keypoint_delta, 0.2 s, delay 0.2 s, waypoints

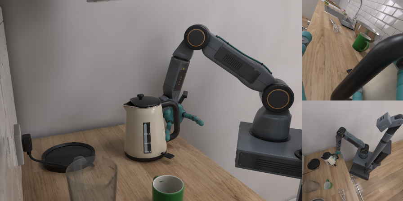R 110 380 927, 12 0 -99, -99 0 -12, 125, tips 0 -79 147, 44 46 151, -53 45 151. Camera 497, 1 30 95, 100 -2 0

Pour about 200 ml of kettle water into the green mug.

R498477501521519506490482494t500500500i561496473m450498474
